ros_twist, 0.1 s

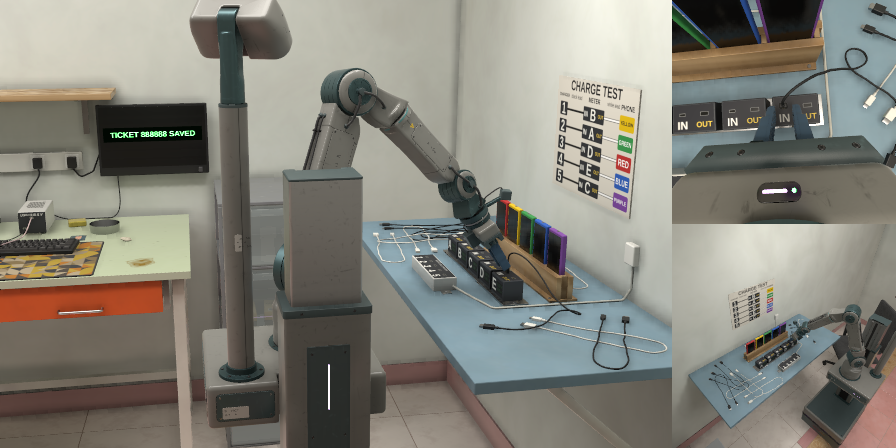R 197 -491 83, 0 -53 -85, -100 1 0, 24. Base. Camera -1577 242 670, 95 -18 -25, -18 -98 0

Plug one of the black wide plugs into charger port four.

twist: {linear: {x: -0.008, y: 0.068, z: 0.121}, angular: {x: 0.03, y: 0.00, z: 0.00}}
gripper: {position: 0.024}
cmd_vel: {linear: {x: 0.000, y: 0.000}, angular: {z: 0.00}}
